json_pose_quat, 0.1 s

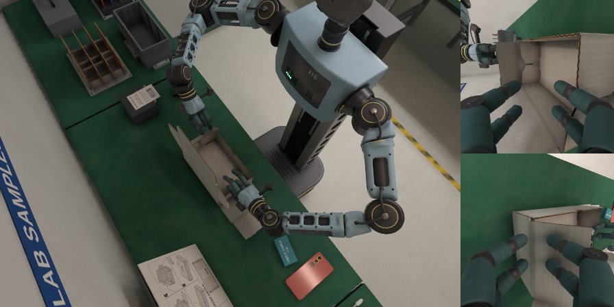R 423 -130 106, -3 59 -81, -3 81 59, 23, tips 19 -20 131, 19 19 130, -19 19 130, -19 -20 131. L 450 103 104, 4 -92 -39, -1 39 -92, 41, tips 19 29 131, 19 -28 131, -19 -28 131, -19 28 131. Base. Camera 663 366 1102, -24 -32 -91, -83 56 2
{"right": {"position": [0.423, -0.130, 0.106], "rotation": [0.008, 0.019, -0.951, -0.309], "gripper": 0.023, "thumb": [0.019, -0.020, 0.131], "index": [0.019, 0.019, 0.130], "middle": [-0.019, 0.019, 0.130], "ring": [-0.019, -0.020, 0.131]}, "left": {"position": [0.450, 0.103, 0.104], "rotation": [0.014, -0.015, 0.833, -0.554], "gripper": 0.041, "thumb": [0.019, 0.029, 0.131], "index": [0.019, -0.028, 0.131], "middle": [-0.019, -0.028, 0.131], "ring": [-0.019, 0.028, 0.131]}, "base": [0.000, 0.000, 0.000]}

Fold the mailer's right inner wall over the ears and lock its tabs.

{"right": {"position": [0.423, -0.115, 0.098], "rotation": [0.004, 0.020, -0.975, -0.223], "gripper": 0.024, "thumb": [0.019, -0.020, 0.132], "index": [0.019, 0.021, 0.131], "middle": [-0.019, 0.020, 0.131]}, "left": {"position": [0.450, 0.102, 0.097], "rotation": [0.010, -0.018, 0.829, -0.559], "gripper": 0.046, "thumb": [0.019, 0.033, 0.131], "index": [0.019, -0.029, 0.131], "ring": [-0.019, 0.047, 0.132]}}
